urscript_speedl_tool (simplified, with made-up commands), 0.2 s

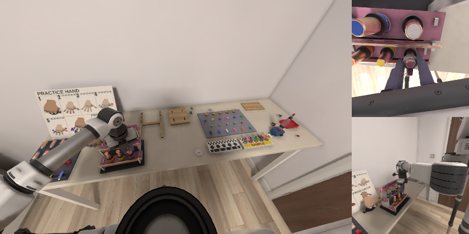R -234 524 297, 0 100 1, 89 0 47, 25. Base. Head -10 45. Camera 629, 0 71 71, 100 0 0

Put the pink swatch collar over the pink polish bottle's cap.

speedl(in_tool([-0.001, 0.002, 0.064, 0.00, 0.00, 0.00]), a=5)
rq_move(204)
set_base([0.000, 0.000, 0.00])
set_head([0.00, 0.00])
